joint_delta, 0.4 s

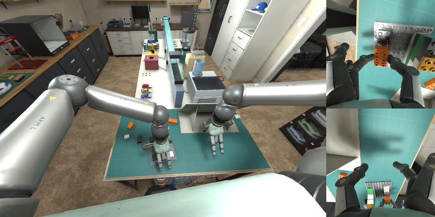R joints 110 64 -128 130 -69 -6 -32, 377 -312 134, 0 0 -100, -100 -8 0, 59, tips 0 -39 145, 23 102 129, 0 38 146, -23 102 129. L joints 91 3 -112 109 -67 0 19, 337 -39 85, -12 -1 -99, 99 8 -12, 24, tips 0 22 144, 23 -78 145, 0 -20 145, -23 -79 145. Torso joints 874. Base. Camera 132 -14 717, 64 -10 -76, -15 -99 0

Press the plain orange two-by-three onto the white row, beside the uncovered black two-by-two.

R500500500500500500500501t500499500i500499501r500500500 L498499498498501496499485t500470485i500500500m500543474r500500500 B500500500
